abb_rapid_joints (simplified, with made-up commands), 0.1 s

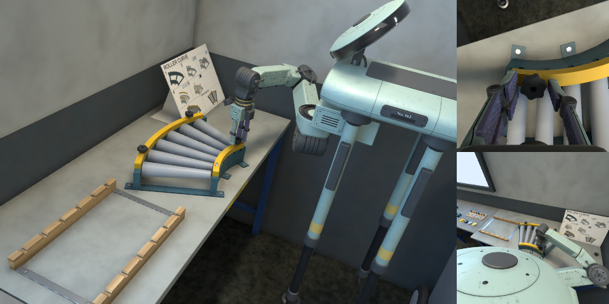R joints 72 102 -62 140 -61 98 89, 494 10 906, 0 0 -100, 27 96 0, 44. Torso joints 577. Base. Camera 73 1287 1668, 28 -80 -53, -90 -41 14
MoveAbsJ [71.8,101.7,-61.9,140.4,-60.6,97.8,89.1], v10, fine, tool0;
g_MoveTo 43.5;
Set_torso [577.4];
Set_base [0.0,0.0,0.0];

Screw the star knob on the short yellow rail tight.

MoveAbsJ [71.3,101.2,-61.8,140.5,-61.0,98.4,58.6], v20, fine, tool0;
Set_base [0.0,0.2,0.0];
